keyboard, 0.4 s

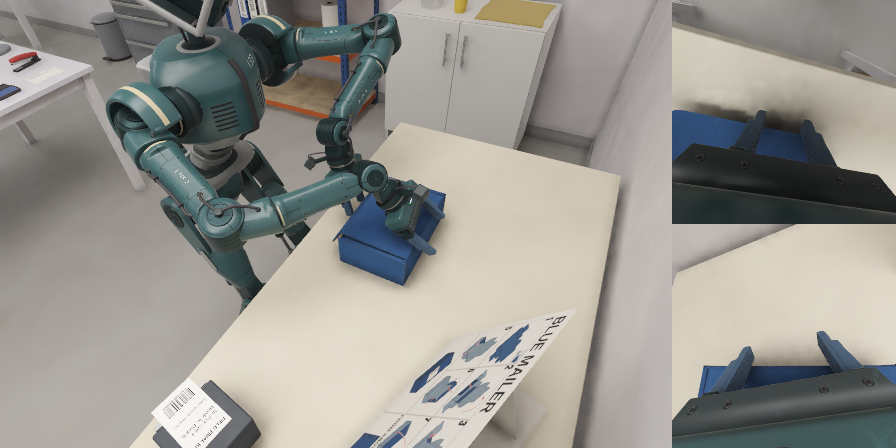R 176 690 646, 69 72 -11, -33 18 -93, 88. L 3 735 799, 21 97 -12, 49 1 87, 50. Base. Camera 762, -4 71 70, 100 6 0

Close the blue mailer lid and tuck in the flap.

R> r1 L> a4 f6 w1
